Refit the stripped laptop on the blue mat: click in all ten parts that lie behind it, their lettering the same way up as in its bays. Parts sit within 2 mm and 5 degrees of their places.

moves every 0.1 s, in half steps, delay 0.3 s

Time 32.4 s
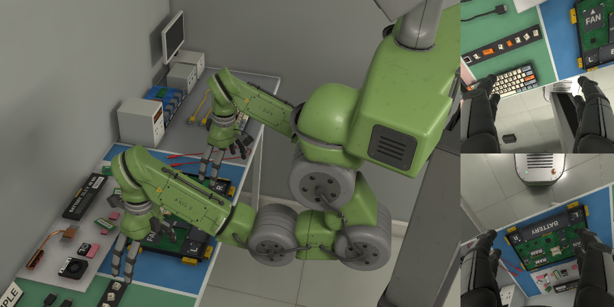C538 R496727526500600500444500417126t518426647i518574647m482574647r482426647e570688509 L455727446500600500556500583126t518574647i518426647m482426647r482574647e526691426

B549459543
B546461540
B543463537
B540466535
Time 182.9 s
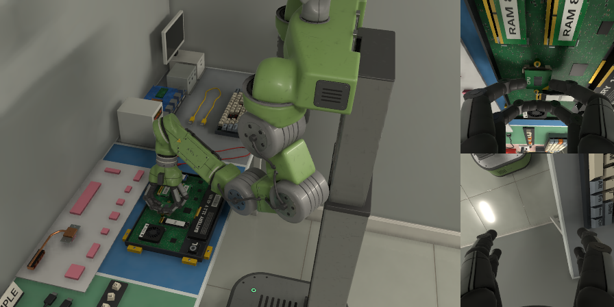C538 R560758681500600500413500549126t518426647i518574647m482574647r482426647e552713606 L455771524492595470597500475030t518524631i518477632m482494629r482506630e515720490

L498506498
L500506498
hold
Lt500495498i500508498m500503499r500497499
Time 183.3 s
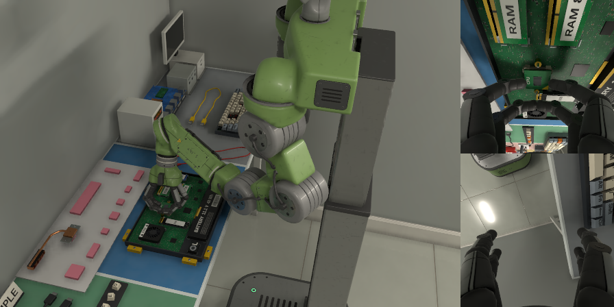C538 R560758681500600500413500549126t518426647i518574647m482574647r482426647e552713606 L455771524491594468597501476030t519523631i518477632m482493629r482507629e515720490

Li500509497m500503498r500496498
Lt500494498i500510497m500504498
Lt500495498i500508497
Lt500498499i500503499m500501499r500499499
Lt500501500i500499500m500499500r500501500
Li500498500m500498500r500502500
Lt500503500i500497500m500498500r500502500
Lt500503500i500496500m500497500r500503500
Lt500505500i500494500m500492501r500508501
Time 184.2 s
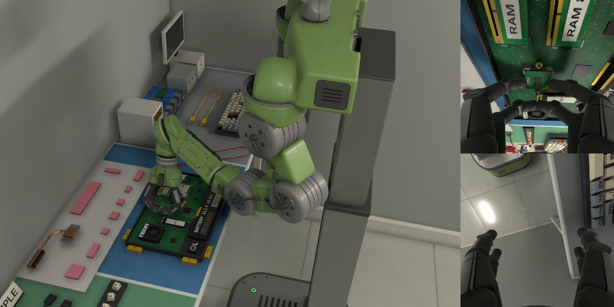C538 R560758681500600500413500549126t518426647i518574647m482574647r482426647e552714606 L454772524491595469597501476031t519524631i518477631m482493629r482507629e515720490

Lt500508500i500490503m500481501r500519501
Lt500506501i500491504m500481501r500519501
Lt500502501i500496501r500515500
Lt500498500i500501498m500493500
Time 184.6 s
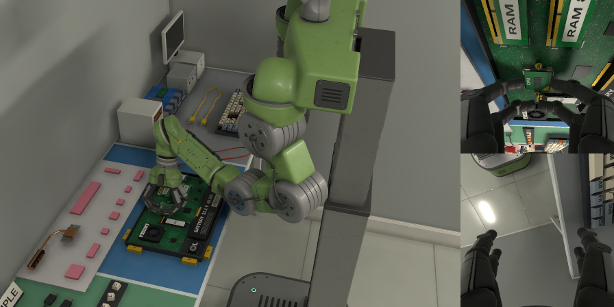C538 R560758681500600500413500549126t518426647i518574647m482574647r482426647e552714606 L455772524491594468597501476038t519527631i518473631m482489630r482510630e515721490

Li500503496
Li500504497
hold
hold
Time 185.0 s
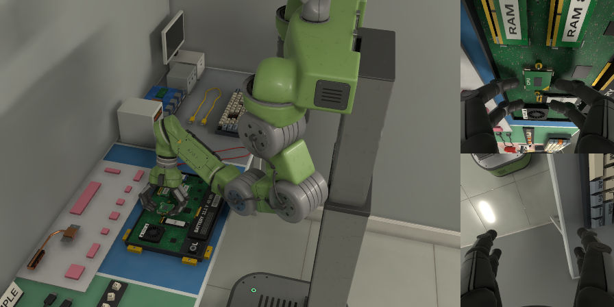C538 R560758681500600500413500549126t518426647i518574647m482574647r482426647e552713606 L455772524491594468597501476049t519532631i518466633m482471631r482529631e515720490

hold
L500498498
L500494498
L502490498
L508492497
L515494494
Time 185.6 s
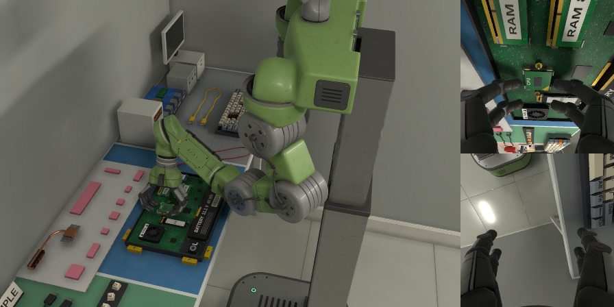C538 R560758681500600500413500549126t518426647i518574647m482574647r482426647e552713606 L454772524491594468597501476044t519530631i518470630m482470631r482530630e515720490

L523494491
L531498489498502498500
L527502491
L519508492
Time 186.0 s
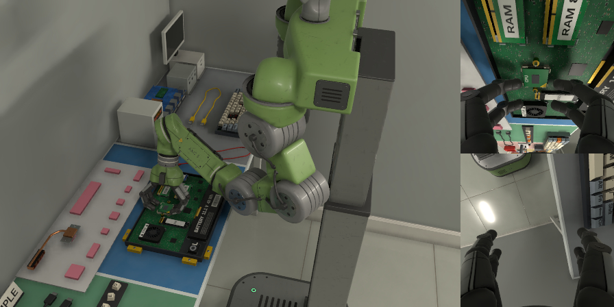C538 R560758681500600500413500549126t518426647i518574647m482574647r482426647e552713606 L456770523491594469597501476044t519530631i518470630m482470631r482530630e516719489

L511516495
L502524498
L502536498
L504548498i500498504
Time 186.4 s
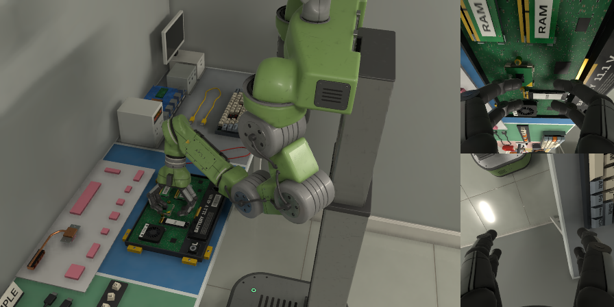C538 R560758681500600500413500549126t518426647i518574647m482574647r482426647e552713606 L461771522491594468597500475044t519530631i518470630m482470631r482530630e520719486

L508544497498502496500i500496508
L510534497i500494510
L508516497i500494512
L508496497i500494513
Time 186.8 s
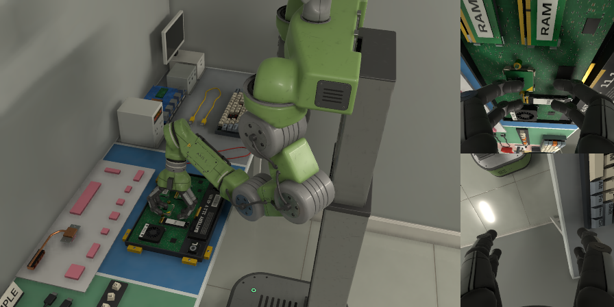C538 R560758680500600500413500549126t518426647i518574647m482574647r482426647e552713606 L460774522489595469597503476040t519530630i518474623m482470631r482530630e520721486

L506486497i500493513
L502486496
L500494496i500493506
hold
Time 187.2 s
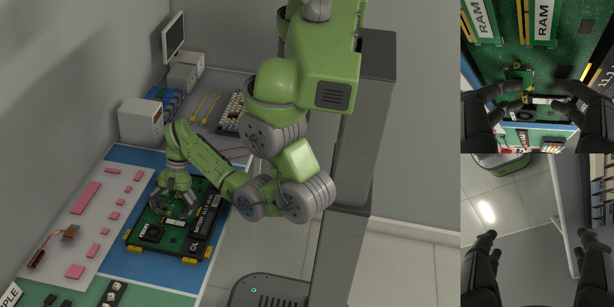C538 R560758681500600500413500549126t518426647i518574647m482574647r482426647e552714606 L461772522490595471597503476042t519530631i518472628m482470631r482530630e521720485

Li500496501
Li500497500
L498500496t500503501i500494500m500496502r500503502
L498490496t500506506i500487507m500491509r500509509
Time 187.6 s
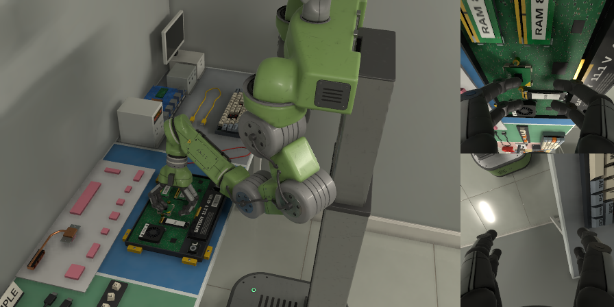C538 R560758681500600500413500549126t518426647i518574647m482574647r482426647e552714606 L462770522491595469597501475046t519530631i518468636m482470631r482530630e520718486

L500480496t500511513i500481512m500491513r500509513
L500476498t500510513i500492509m500490512r500510512
Re500498500 L502480498i500501504e498494504
L502488498e498498504
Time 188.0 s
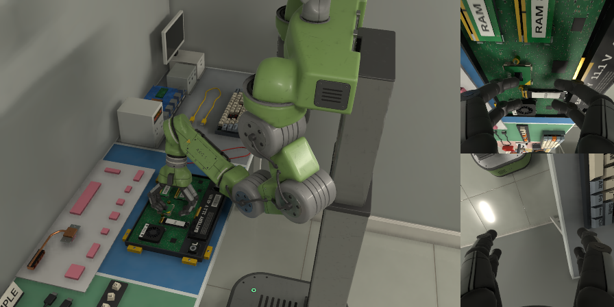C538 R560758681500600500413500549126t518426647i518574647m482574647r482426647e552714606 L462769522491594468597500475054t519533633i518462637m482467633r482533633e520718486

Le498498502
hold
hold
L500500498
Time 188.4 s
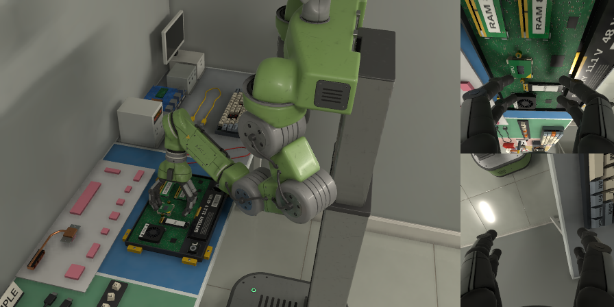C538 R560758681500600500413500549126t518426647i518574647m482574647r482426647e552713606 L462765522492594468597500475072t519542646i518455646m482457645r482543645e520716486

hold
Lt500502501i500499500m500499501r500502501
Lt500510503i500492502m500491503r500509503
Lt500517503i500481502m500480503r500520503
Lt500524501i500474501m500474501r500526501
Lt500522499i500478499m500479499r500521499
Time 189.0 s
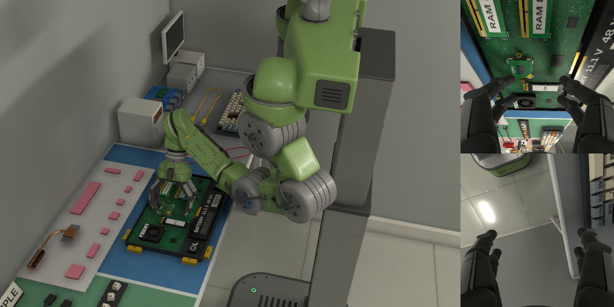C538 R560758681500600500413500549126t518426647i518574647m482574647r482426647e552713606 L462765522492594468597500475072t519544646i518456646m482456646r482544646e520716486

Lt499514498m500488498r500512498
Lt499507498
Lt500501499
hold
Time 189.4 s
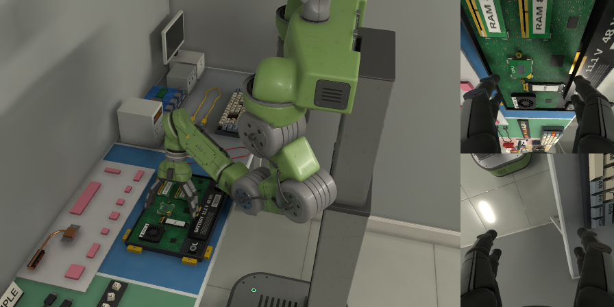C538 R560758681500600500413500549126t518426647i518574647m482574647r482426647e552713606 L462765522492594468597500475126t519571648i518429647m482429648r482572647e520716486

L491494495t500493500i500505500m500505500r500495500
L471486489504500498500t500488500i500511500m500511500r500489500
L448484482508500497500t500488500i500511500m500511500r500488500
L426492476510500497500t500491499i500510499m500510499r500489499
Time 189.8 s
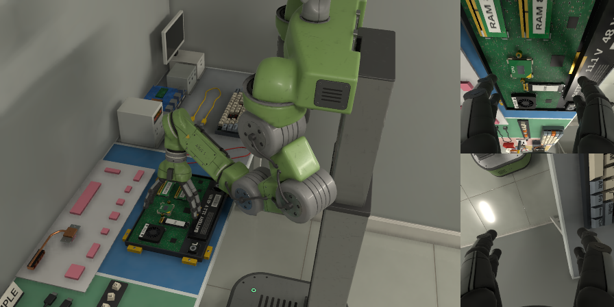C538 R560758681500600500413500549126t518426647i518574647m482574647r482426647e552713606 L462765522492594468597500475126t519574647i518426647m482427647r482574647e520716486

L415498470512500497500t500494500i500510500m500510500r500489500
L407500469512500497500t500495500i500511500m500511500r500489500
L403500469512500499500t500495500i500511500m500512500r500488500
L403500467512500499500t500494500i500511500m500511500r500488500
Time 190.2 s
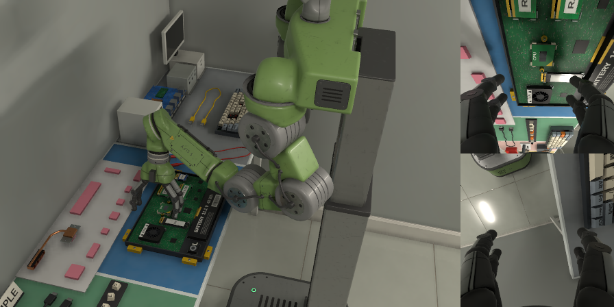C538 R560758681500600500413500549126t518426647i518574647m482574647r482426647e552713606 L449763518494596474597499475104t518560647i518440647m482440647r482559647e515716489

L405500467514500500500t500493500i500511500m500511500r500488500
L403500469514500500500t500492500i500511500m500512500r500488500
L403500469512500499500t500491500i500511500m500512500r500488500
L403500467512500499500t500491500i500512500m500512500r500488500
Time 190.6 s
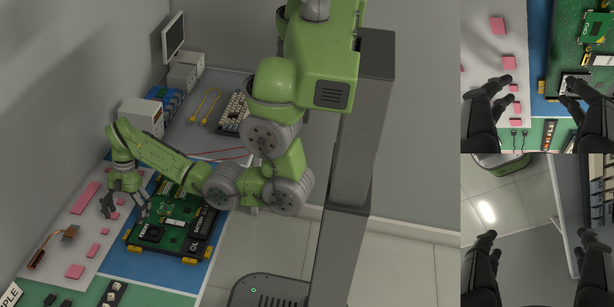C538 R560758681500600500413500549126t518426647i518574647m482574647r482426647e552713606 L427763511497599483597499476084t518553647i518453647m482453647r482545647e501717492

L411500470514502500500t500491500i500512500m500512500r500489500
L421500473512502499500t500490500i500506500m500505500r500495500
L432498476510500501500t500488500i500506500m500505500r500496500
L446498482508500503500t500488500
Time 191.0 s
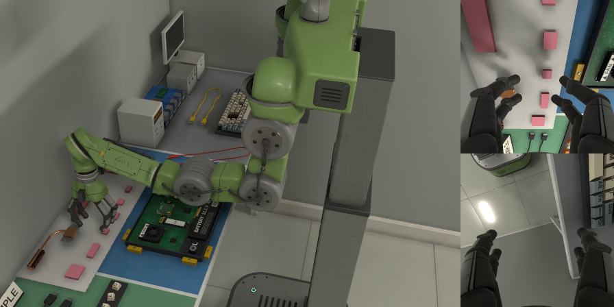C538 R560758681500600500413500549126t518426647i518574647m482574647r482426647e552713606 L406764505500600493597498476060t518542647i518466647m482467647r482532647e483713491

L465498488t500498500i500507499m500508499r500493499
L487498494502500502500t500499500i500502500m500501500r500499500
Lt500498500e494512501
Lm500498500
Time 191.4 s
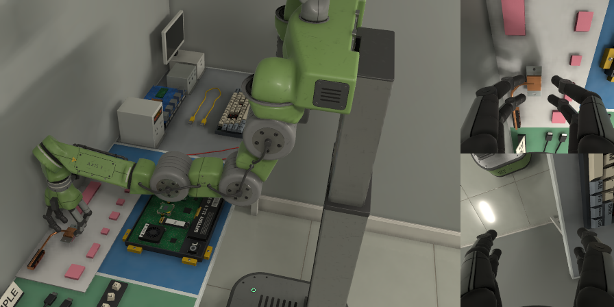C538 R560758681500600500413500549126t518426647i518574647m482574647r482426647e552713606 L392764500501600499597499475040t518529647i518473647m482473647r482526647e469708489

Li500499500
L502500500
L504504500500498500500
L506512503
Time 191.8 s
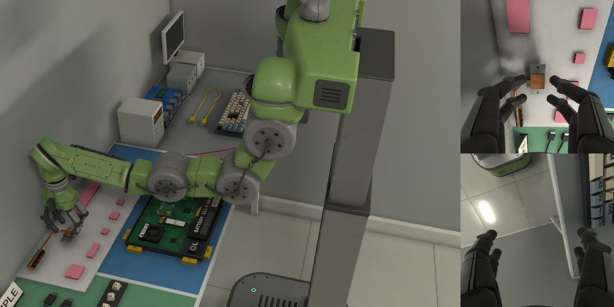C538 R560758681500600500413500549126t518426647i518574647m482574647r482426647e552713606 L391764500500600500597500475036t518527647i518475647m482474647r482525647e467708489

L506518505502498500500
L506520503502498500500
L504518500
L502516498500498500500
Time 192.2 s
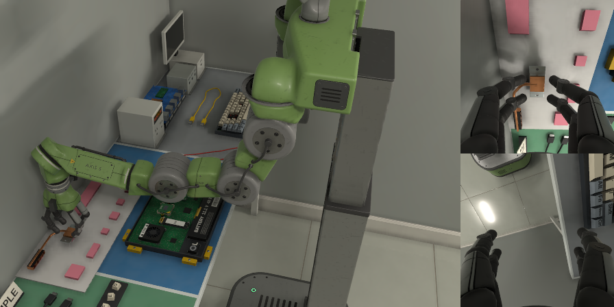C538 R560758681500600500413500549126t518426647i518574647m482574647r482426647e552713606 L392766501500600500597500476036t518526647i518474647m482474647r482525647e468709489

L500510498
hold
hold
hold
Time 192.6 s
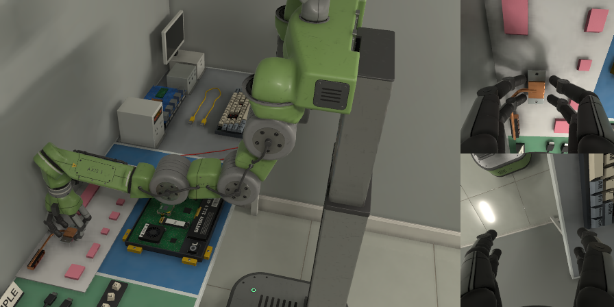C538 R560758681500600500413500549126t518426647i518574647m482574647r482426647e552713606 L392770501500600500597500478036t518526647i518474647m482474647r482526647e468710489

L502498496t500495500i500505500m500505500r500495500
L502498496500502500500
Lt500495500i500505500m500505500r500495500
Lt500495500i500506500m500505500r500495500
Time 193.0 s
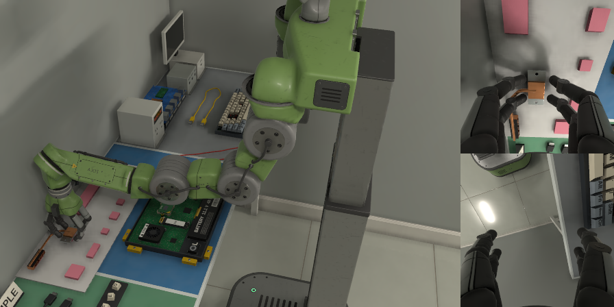C538 R560758681500600500413500549126t518426647i518574647m482574647r482426647e552713606 L392770501500600500598500478036t518526647i518474647m482474647r482525647e468710489

Lt500495500i500506500m500505500r500495500
Lt500499499i500502499m500502499r500498499
Lt500491497i500514495m500514495r500486495
Lt500482492i500525488m500525488r500474488
L500498498t500477490i500532484m500532484r500467484
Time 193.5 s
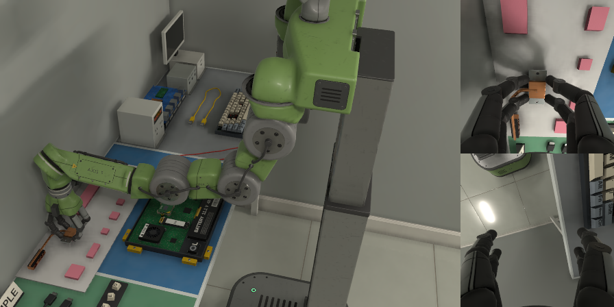C538 R560758681500600500413500549126t518426647i518574647m482574647r482426647e552713606 L392770501500600500597500477024t518520647i518480648m482479647r482520647e468710489

L502496498t500478490
Re500498500 L504484498e500502500
L508470501e504496502
L521462506e512498503
Re500500500 L541462515t499483492e528500505
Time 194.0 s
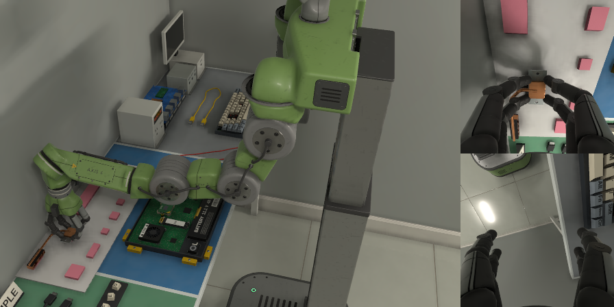C538 R560758681500600500413500549126t518426647i518574647m482574647r482426647e552713606 L392770501500600500597500477016t519516645i518484645m482481646r482518646e468710489

L562476523
L577486531
L589496534
L592498537500502498500
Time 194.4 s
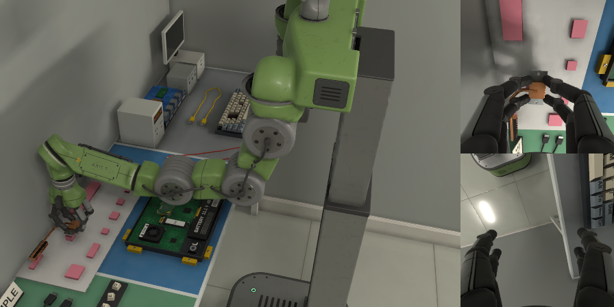C538 R560758681500600500413500549126t518426647i518574647m482574647r482426647e552713606 L397763503500600500597500477014t519515645i518485645m482481646r482518646e472711490

L592500539
L592500537
L592500537
L592500537
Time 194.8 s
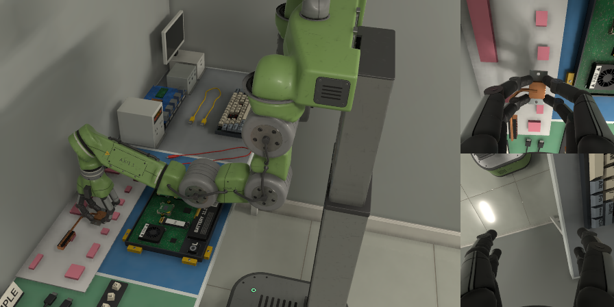C538 R560758681500600500413500549126t518426647i518574647m482574647r482426647e552713606 L415761511499600500597501476014t519515645i518485645m482481646r482518646e488715490

L592500537500502498500e563510491
L590502536e558508488
L581504531
L569508528
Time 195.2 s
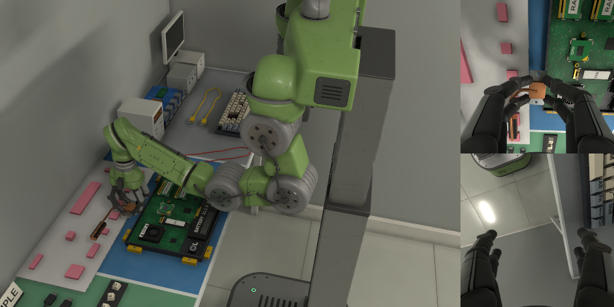C538 R560758681500600500413500549126t518426647i518574647m482574647r482426647e552713606 L435761519499600500597501476014t519515645i518485645m482481646r482518646e504716489

L550520520
L531526512
L514518504
L504506498
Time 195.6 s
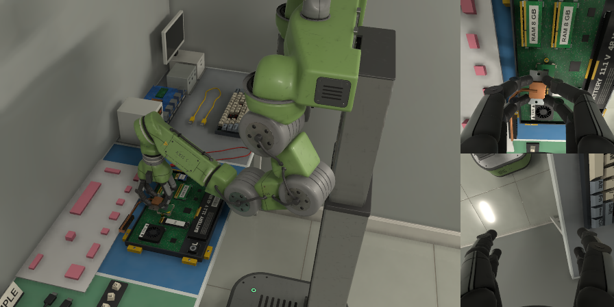C538 R560758681500600500413500549126t518426647i518574647m482574647r482426647e552713606 L452762527499600500597501475014t519515645i518485645m482481646r482518646e516717486

hold
hold
L500504500502498498500
L498508502504494498500
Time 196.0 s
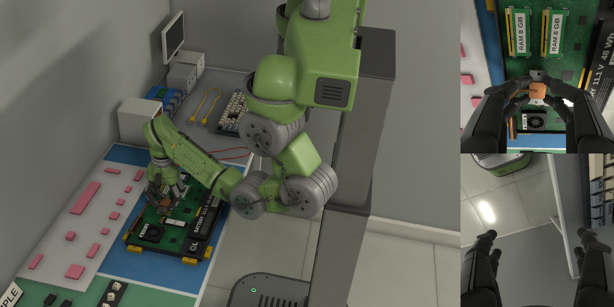C538 R560758681500600500413500549126t518426647i518574647m482574647r482426647e552713606 L456765528500600500597500475014t519515645i518485645m482481646r482518646e518719485

L498512502504494500500
L498512500504496500500
L500510498
L500508498500498500500
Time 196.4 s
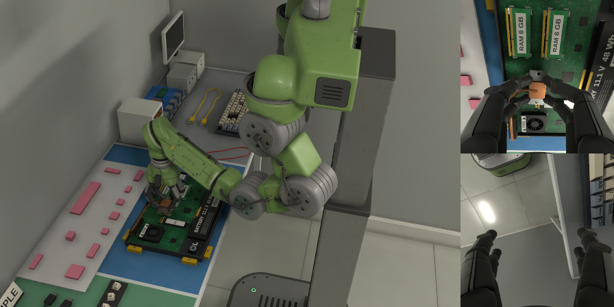C538 R560758681500600500413500549126t518426647i518574647m482574647r482426647e552713606 L456767529501600502597499477014t519515645i518485645m482481646r482518646e518719485

hold
hold
hold
Lt500491496i500514494m500517494r500484494
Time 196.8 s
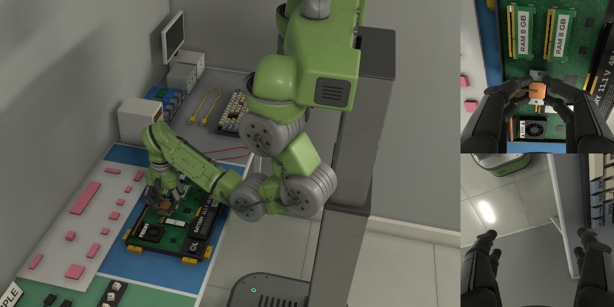C538 R560758681500600500413500549126t518426647i518574647m482574647r482426647e552713606 L456769529501600503598499479014t519515645i518485645m482481646r482518646e518720485

Lt500499500i500501500m500501500r500499500
Lt500501500i500499500m500499500r500501500
Lt500502500i500498500m500499500r500501500
Lt500503500i500497500m500499500r500501500
Lt500504500i500496500m500498499r500502499
Lt499507501i500492501m500495500r500504500
Lt499509502i500491501m500496500r500504500
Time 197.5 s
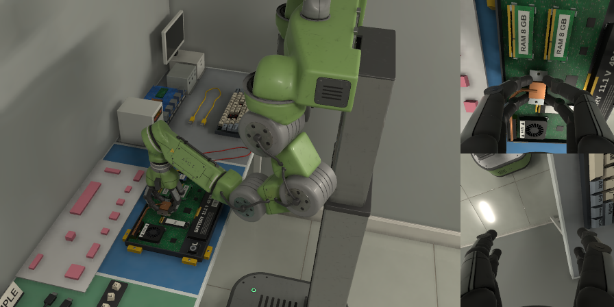C538 R560758681500600500413500549126t518426647i518574647m482574647r482426647e552713606 L456769529501600503598500480015t520516645i518485645m482479646r482520647e518720485

Lt499509502i500493501m500498501
Lt499504501i500498500
Lt499500500
Lt500498500
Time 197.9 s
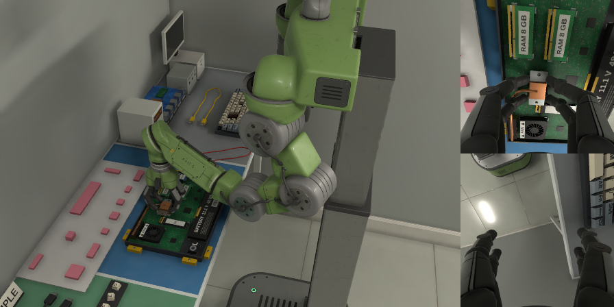C538 R560758681500600500413500549126t518426647i518574647m482574647r482426647e552713606 L456769529501600503598500480029t519522646i518477646m482475646r482524646e518720485

L502494498
L502484498
L502482496
L509486495500502500500
L517490494498504502500
